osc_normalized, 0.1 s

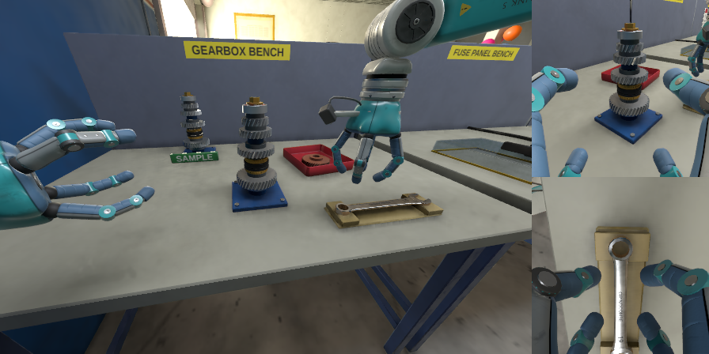R 350 -340 112, 0 1 -100, 49 -87 -1, 46, tips 0 -30 123, 30 0 123, 0 30 123, -30 0 123. L 436 30 171, 43 -91 -1, -64 -31 70, 90, tips 0 52 123, 51 0 123, 0 -51 124, -51 0 123. Base. Camera 156 -41 259, 79 -40 -46, -45 -89 0

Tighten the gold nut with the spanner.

[0.000, 0.000, 0.000, 0.000, 0.000, 0.000, 0.28, 0.000, 0.000, 0.000, 0.000, 0.000, 0.000, 0.000, 0.000, 0.000, 0.000, 0.000, 0.000, 0.000, 0.000, 0.000, 0.000, 0.000, 0.000, -0.43, 0.000, 0.000, 0.000, 0.000, 0.000, 0.000, 0.000, 0.000, 0.000, 0.000, 0.000, 0.000, 0.000, 0.000, 0.000]
